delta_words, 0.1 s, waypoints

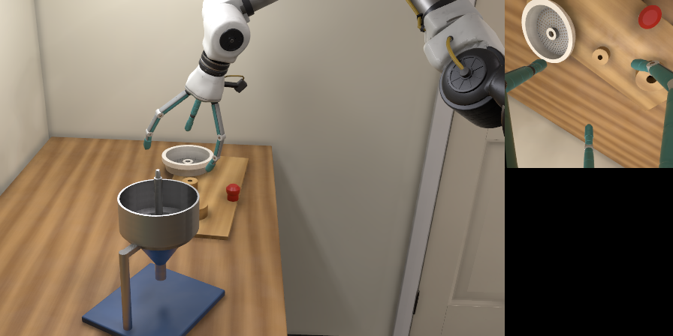R -132 490 1179, -32 92 21, -7 19 -98, 146, tips 0 -79 200, 69 40 200, -69 40 199. Base. Camera 617, 2 41 91, 100 -5 0

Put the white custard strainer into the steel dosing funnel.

R down 16 away 48 tipnear 3 cw 3 tipright 5 close 1t500500500i500500500m500500501 B500500500
